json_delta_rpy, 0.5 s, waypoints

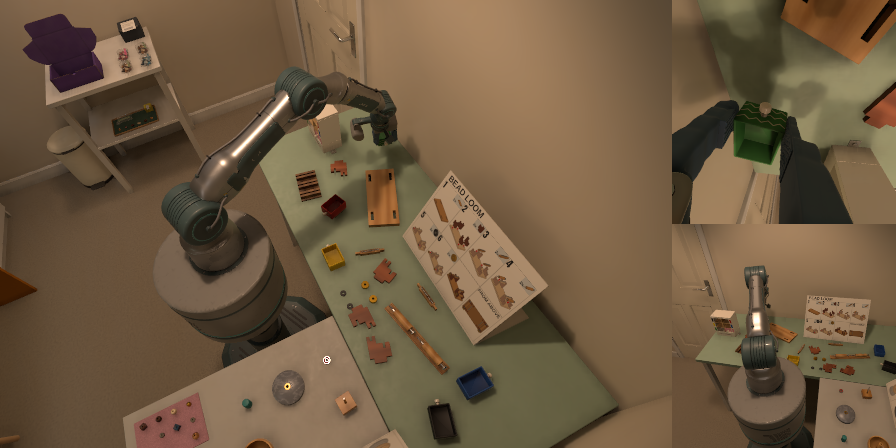R 771 -46 84, 24 25 -94, -73 68 -1, 55. Base. Camera -147 -691 1164, 39 41 -82, 61 -78 -10

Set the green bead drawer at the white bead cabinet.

{"arm": {"position": {"x": -7.2, "y": 96.5, "z": 135.6}, "rotation": {"roll": -4.7, "pitch": 2.9, "yaw": -11.1}, "grip": 0.51}}
